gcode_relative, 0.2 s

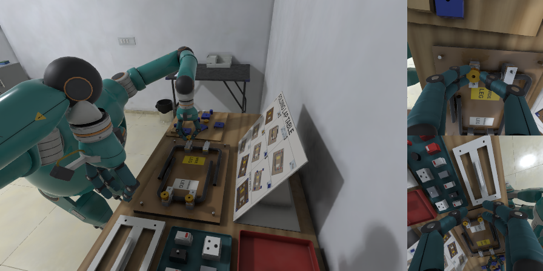R 406 -345 238, 0 0 -100, -97 25 0, 26, tips 0 -22 145, 12 21 147, -12 20 147. L 425 122 72, 0 0 -100, 100 2 0, 15, tips 0 16 145, 12 -16 146, -12 -16 146. Base. Camera 647 -591 563, -18 82 -55, 98 19 -4

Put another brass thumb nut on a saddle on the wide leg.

T2 G91 G1 X1.4 Y2.3 Z0.0 A0.0 B0.0 C0.0 S0.2
